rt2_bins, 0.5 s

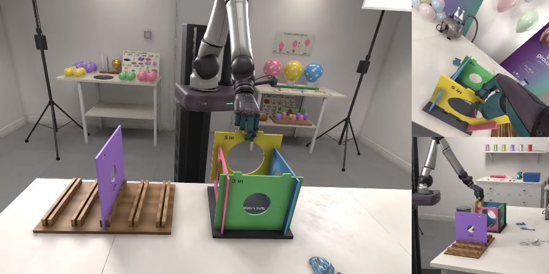R 490 8 987, 10 0 -100, 96 -26 10, 0, tips 15 38 123, 22 52 125, 6 52 124, -9 40 62, -21 38 55. Base. Camera 1115 -378 1283, -86 33 -40, 32 94 8

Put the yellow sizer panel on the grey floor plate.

0 128 128 103 129 127 128 255 128 128 128 128 128 128 128 128 128 128 128 128 128 128 128 128 128 128
